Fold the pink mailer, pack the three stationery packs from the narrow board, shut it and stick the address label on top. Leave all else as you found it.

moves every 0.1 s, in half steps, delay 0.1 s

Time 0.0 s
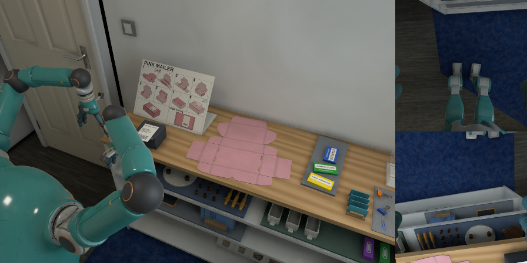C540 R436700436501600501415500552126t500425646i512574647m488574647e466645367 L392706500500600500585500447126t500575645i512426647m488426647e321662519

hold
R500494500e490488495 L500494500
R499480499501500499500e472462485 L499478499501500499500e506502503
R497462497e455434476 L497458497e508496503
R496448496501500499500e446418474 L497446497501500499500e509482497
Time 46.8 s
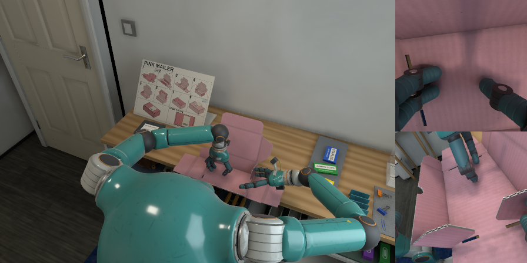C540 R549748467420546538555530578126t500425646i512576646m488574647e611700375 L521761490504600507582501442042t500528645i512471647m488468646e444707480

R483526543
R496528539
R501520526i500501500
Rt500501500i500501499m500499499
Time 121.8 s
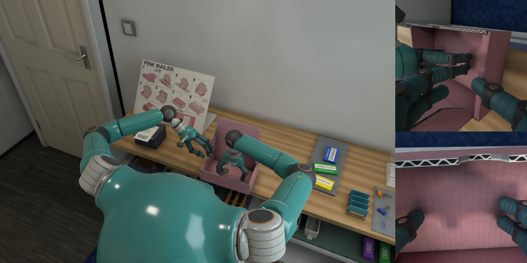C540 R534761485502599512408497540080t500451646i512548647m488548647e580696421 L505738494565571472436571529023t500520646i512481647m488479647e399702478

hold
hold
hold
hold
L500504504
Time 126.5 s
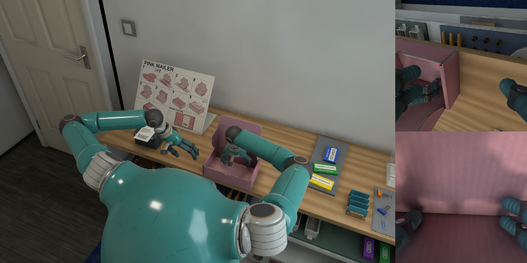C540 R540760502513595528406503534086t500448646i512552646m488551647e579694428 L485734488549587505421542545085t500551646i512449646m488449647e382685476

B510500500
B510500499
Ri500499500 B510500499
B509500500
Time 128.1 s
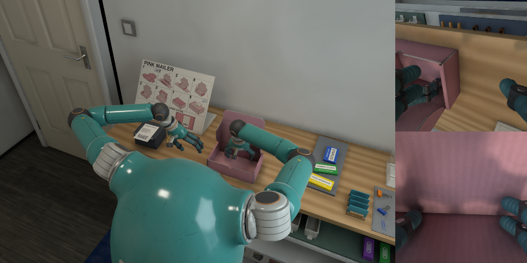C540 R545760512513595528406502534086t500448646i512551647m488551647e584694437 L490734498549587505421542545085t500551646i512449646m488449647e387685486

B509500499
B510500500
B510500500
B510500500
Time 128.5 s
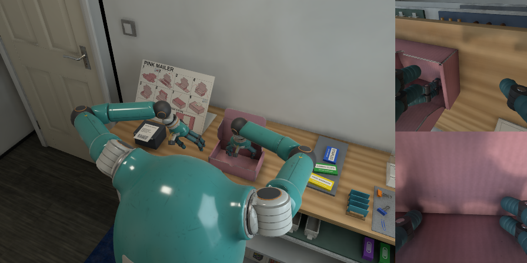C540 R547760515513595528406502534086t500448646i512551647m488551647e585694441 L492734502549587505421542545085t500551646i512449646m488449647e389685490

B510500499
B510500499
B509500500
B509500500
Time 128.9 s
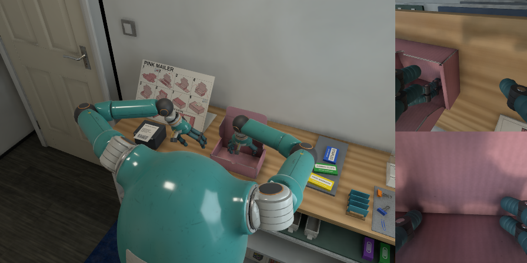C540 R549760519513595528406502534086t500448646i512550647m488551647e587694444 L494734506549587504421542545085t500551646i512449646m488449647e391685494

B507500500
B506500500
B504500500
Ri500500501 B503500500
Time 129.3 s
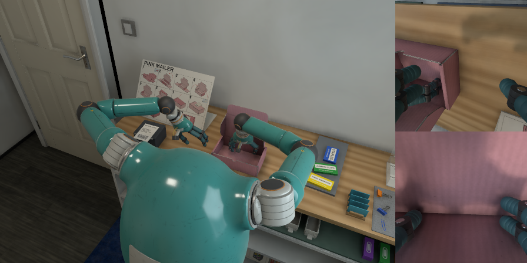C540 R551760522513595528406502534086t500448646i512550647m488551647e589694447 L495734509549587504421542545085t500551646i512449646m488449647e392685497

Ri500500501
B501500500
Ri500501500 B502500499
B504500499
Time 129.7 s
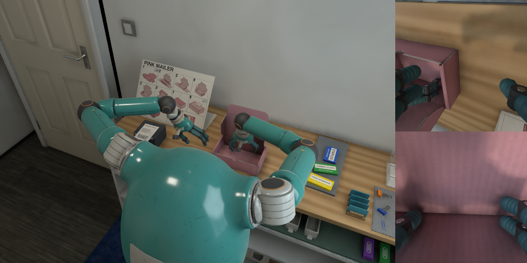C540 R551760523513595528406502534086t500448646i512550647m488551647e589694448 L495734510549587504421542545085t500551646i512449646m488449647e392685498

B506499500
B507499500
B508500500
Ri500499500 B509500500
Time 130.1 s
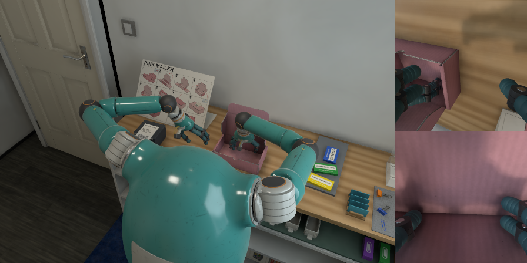C540 R552760525513595528406502535087t500448646i512551647m488551647e590694450 L497734512549587504421542545085t500551646i512449646m488449647e394685500

B510500500
B510500499
B510500499
Rm500499500 B510500500
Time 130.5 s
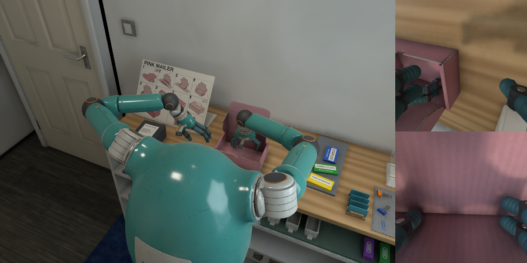C540 R554760528513595528406502535086t500448646i512551647m488551647e592694454 L498734515549587504421542545085t500551646i512449646m488449647e395685504

B510500500
B509500500
B508500499
B507500499
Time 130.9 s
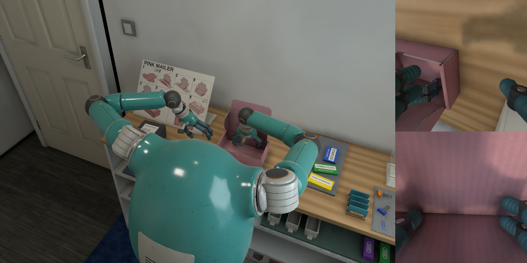C540 R556760532513595528406502535086t500448646i512551646m488551647e594694457 L500734519549587504421542545085t500551646i512449646m488449647e397685507

B506500500
B504500500
B502500500
hold
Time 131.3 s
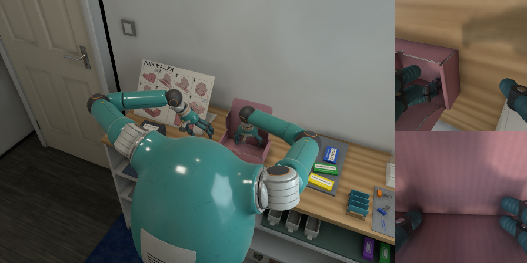C540 R558760535513595528406502535086t500448646i512551646m488551647e595694459 L502734521549587504421542546085t500551646i512449646m488449647e399685510

hold
R493484486499498498500
R486466471497498499500
R481454465491504504500t500507500i500495500m500495500
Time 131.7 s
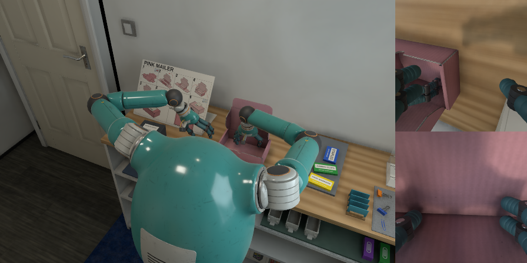C540 R558760534513595528406502535086t500448646i512551647m488551647e596694459 L502734521549587504421542546085t500551646i512449646m488449647e399686510

R478454464481512511500t500513500i500490500m500490500
R483454468474514515500t500501500i500499500m500499500
R486456471472512516500t500506500i500494500m500494500
R489460468473508513500t500497500i500499500m500499500
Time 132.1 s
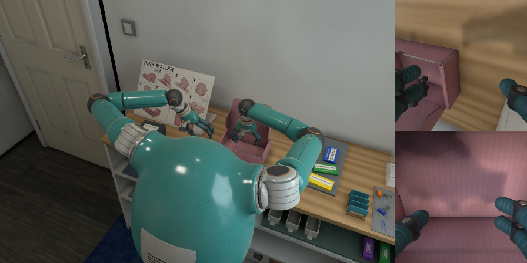C540 R553750527509598519408501539072t500456646i512545647m488545647e597690460 L502734521549587504421542546085t500551646i512449646m488449647e399685510

R494460461477502511500t500501500i500499500
R509468449486492507500t500506499i500495500m500494500
R523478438495484503500t500500499i500501500m500501500
R539488430498476501500
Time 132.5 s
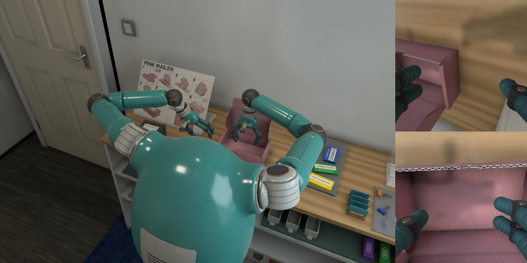C540 R551742518500600501409500542071t500455646i512543647m488543647e599687459 L502734521549587504421542546085t500551646i512449646m488449647e399685510

R551492431498470501500m500503500
R563494437498466501500
R570496442498464501500
R572498447497464499500
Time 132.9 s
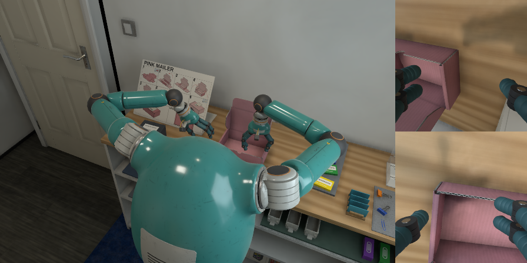C540 R562739502500600501402500521071t500455645i512544647m488544647e613686447 L502734521549587504422542546085t500551646i512449646m488449647e399685510

R572500452499464498500e548482435
R571500455500462500500
R570502457498462501500
R570502462498464501500
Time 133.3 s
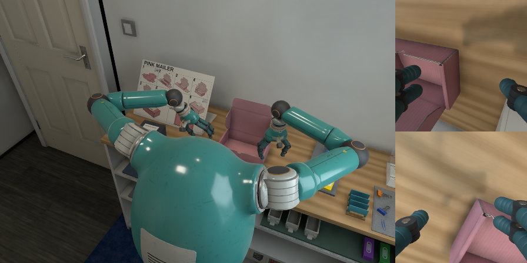C540 R578738492500600501400500493071t500455645i512544647m488544647e624683432 L502734521549587504422542546085t500551646i512449646m488449647e399685510

R572502465498464501500
R570502466500462500500
R569502469500462500500
R568504471500464500500
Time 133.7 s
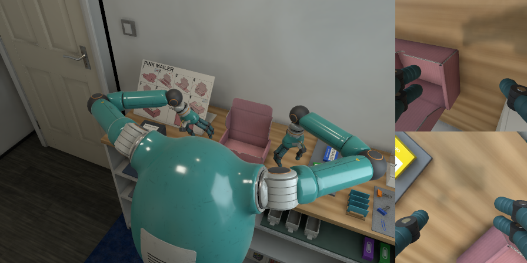C540 R593739484500600500406500466071t500455645i512544647m488544647e630680419 L502734521549587504421542546085t500551646i512449646m488449647e399685510

R568504471500464500500
R568504471500462500500
R570504475500462500500
R568504476500464500500
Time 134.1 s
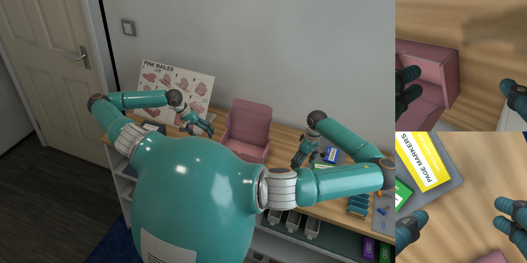C540 R608739477500600500419500442071t500455645i512544647m488544647e633677407 L502734521549587504421542546085t500551646i512449646m488449647e399685510

R567504477500464500500
R566504479500464500500
R564504480500464500500
R555504485500468500500
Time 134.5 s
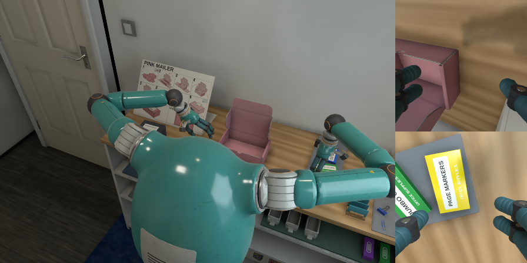C540 R623740472500600500437500422071t500455645i512544647m488544647e634675399 L502734521549587504421542546085t500551646i512449646m488449647e399685510

R544504490500474500500
R526504494500484500500
hold
hold
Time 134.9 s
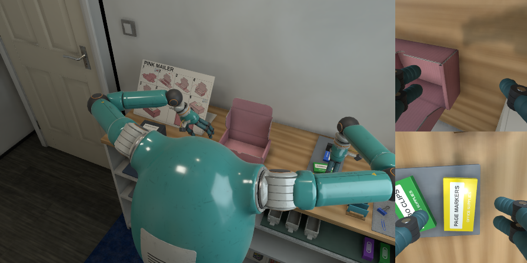C540 R632741470499600500453500412071t500455645i512544647m488544647e634674396 L502734521549587504421542546085t500551646i512449646m488449647e399685510

hold
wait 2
R499498503
hold
hold
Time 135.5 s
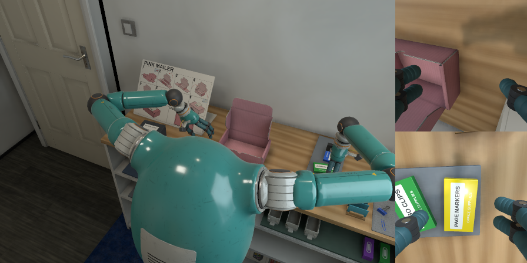C540 R632741470500600500453500412071t500455645i512544647m488544647e634674396 L502734521549587504421542546085t500551646i512449646m488449647e399685510

hold
R494528505500510500500t500501501i500499500m500499500e500506509
R486556511500516500500i500499500m500499500
R484566512500514500500t500505500i500497500m500497500
R487560511t500503500
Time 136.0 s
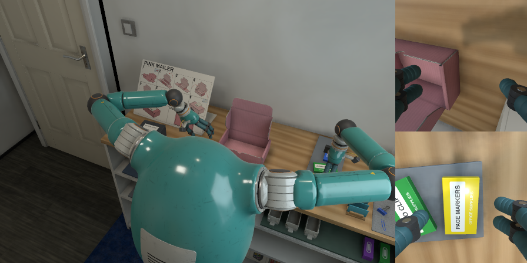C540 R631746471500600500448500415071t500456646i512543647m488543647e634676398 L502734521549587504421542545085t500551646i512449646m488449647e399686510

R488548508t500506500i500495500m500495500
R489538505t500499500i500499500m500499500
R497522504t500499500
hold
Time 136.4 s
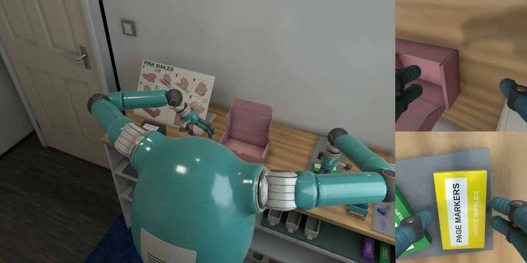C540 R628757473500600500445500416062t500460646i512540647m488540647e634682401 L502734521549587504421542546085t500551646i512449646m488449647e399685510

R500500500
R499500498t500503500i500497500m500497500
Rt500506500i500496500m500496500
R500500500500502500500t500503500i500497500m500497500
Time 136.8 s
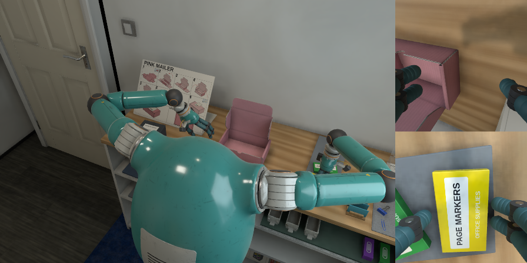C540 R628758473500600500445500416064t500459646i512540647m488540647e633683401 L502734521549587504421542546085t500551646i512449646m488449647e399685510

Rt500507499i500494499m500494499
Rt500499500i500499500m500500499
Rt500501500i500498500m500498500
Rt500503500i500498500m500498500
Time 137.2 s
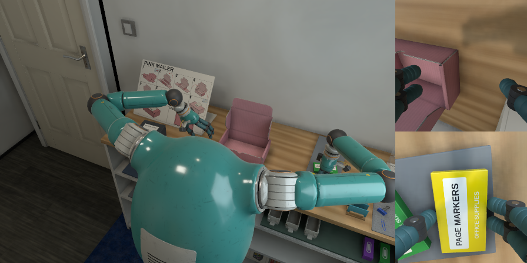C540 R628758473500600500444500417054t500465645i512536646m488535646e633683401 L502734521549587504421542546085t500551646i512449646m488449647e399685510

Rt500507499i500495500m500495500
Rt500511498i500492499m500492499
Rt500512498i500491499m500491499
Rt500519495i500485497m500485497
R500498500t500522493i500483496m500483496
R502486499t500522493i500482496m500482496
R504472498t500524493i500480496m500480496
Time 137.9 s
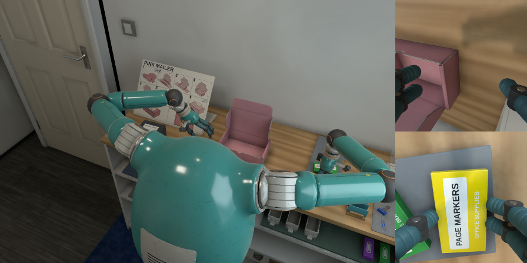C540 R628758473500600500444500417049t500467645i512534646m488534646e633683401 L502734521549587504421542546085t500551646i512449646m488449647e399685510

R504458498
R503450496
R507446497
R507454497
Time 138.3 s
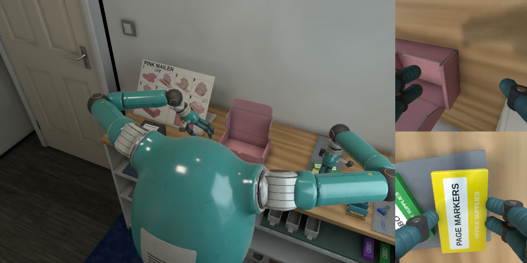C540 R629752473500600500444500417049t500468645i512534647m488534646e634679399 L502734521549587504421542546085t500551646i512449646m488449647e399685510

R505474497
R502490499
hold
R500500500
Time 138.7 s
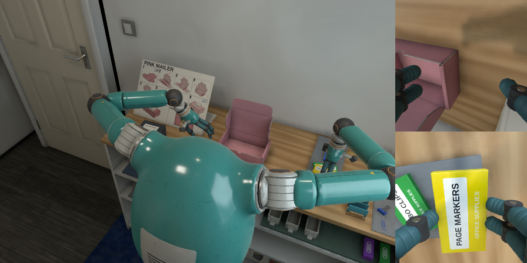C540 R630744472500600500444500417049t500468645i512534647m488534646e634676398 L502734521549587504421542545085t500551646i512449646m488449647e399685510

hold
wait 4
R490496503499512498500
R481492507499526498500
R470488512500534500500
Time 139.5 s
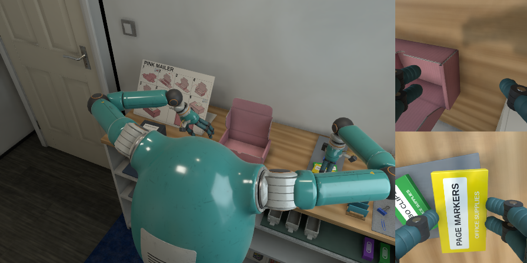C540 R628743472500600500439500420049t500468645i512534647m488534646e634676399 L502734521549587504421542546085t500551646i512449646m488449647e399685510

R463486516500536500500
R457486516500538500500
R453488518500538500500
R448490521500538500500e497500530
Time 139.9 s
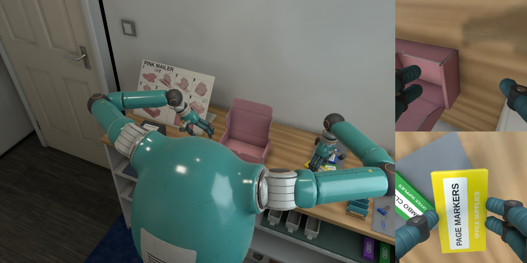C540 R620741476500600500420500440049t500468645i512534647m488534646e634676402 L502734521549587504421542546085t500551646i512449646m488449647e399685510

R442490523500538500500e495500536
R430494525500538500500
R418494528500538500500
R407496532500536500500
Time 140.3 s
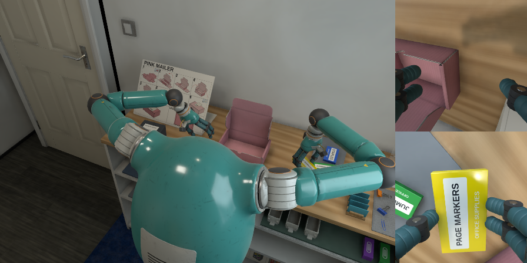C540 R609739480500600500408500461049t500468645i512534647m488534646e633677410 L502734521549587504421542546085t500551646i512449646m488449647e399685510

R399496535500534500500
R396496537500532500500
R398498542500532500500
R407498547500536500500
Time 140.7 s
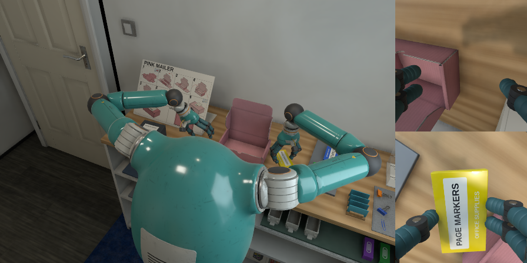C540 R585738489500600500401500488049t500468645i512534647m488534646e628682425 L502734521549587504421542546085t500551646i512449646m488449647e399685510

R412500551500538500500
R417502553500538500500e446506577
R420502556500538500500
R428502562503536501500
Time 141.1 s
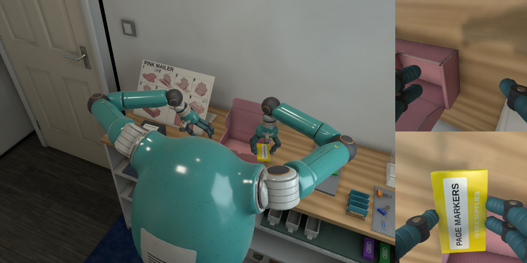C540 R566738500500600499401500516049t500468645i512534647m488534646e617685443 L502734521549587504421542546085t500551646i512449646m488449647e399685510

R435506567503534501500
R447512574500530500500
R461518576500524500500
R479530563
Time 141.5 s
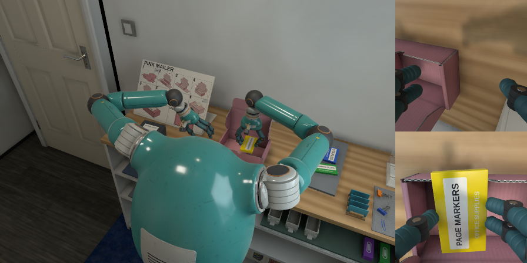C540 R554740513500600499407500537049t500468645i512534647m488534646e602686457 L502734521549587504421542546085t500551646i512449646m488449647e399685510

R495542545503504501500
R503548525
R504550513
R503550507
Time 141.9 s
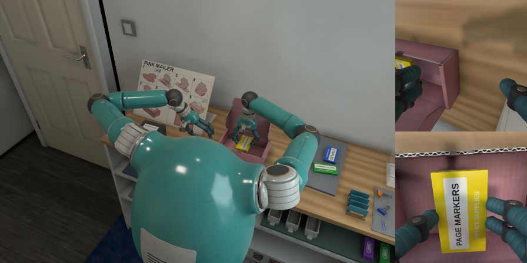C540 R551748523499600499410500543049t500468645i512534647m488534646e594690462 L502734521549587504421542546085t500551646i512449646m488449647e399685510

R499552503
R501546502
R500534500t500521495i500482496m500482496
R502518499t500516497i500486497m500486497
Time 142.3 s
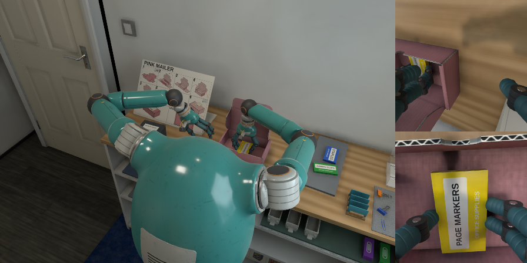C540 R552760524499600500410500543049t500468645i512534647m488534646e592695462 L502734521549587504421542546085t500551646i512449646m488449647e399685510

R500506500t500511498i500491498m500491498
Rt500504499i500497500m500497500
R500502500499500498500t500500499i500501500m500501500
Rt500499499i500502500m500502500
